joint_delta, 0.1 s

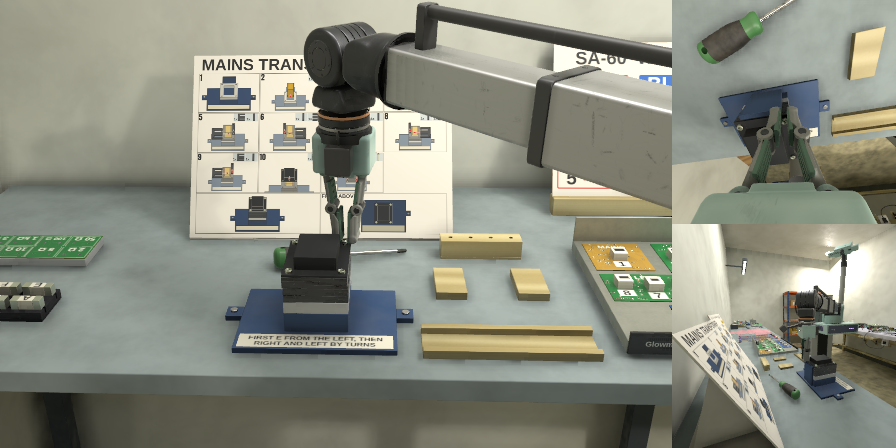R joints 46 92 174 174 0 -93 52, 610 -582 104, 0 0 -100, -99 15 0, 8. Torso joints 608. Base. Camera 566 285 505, 6 -91 -41, -100 -6 -2

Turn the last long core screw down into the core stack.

R502500497497501499853492 B500500500
